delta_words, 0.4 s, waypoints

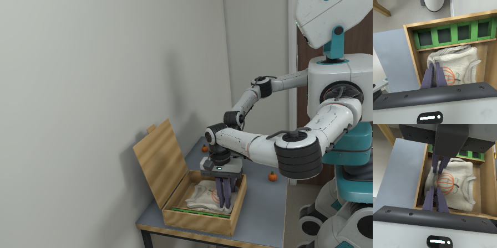R 81 579 840, -19 86 -47, -93 0 36, 9. L 52 584 766, 0 100 0, -93 0 36, 8. Base. Camera 609, -5 34 94, 99 14 0

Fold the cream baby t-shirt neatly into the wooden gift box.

R left 3 down 3 away 2 tipaway 0 close 2 L left 3 down 3 tipaway 0 close 1 B500500500
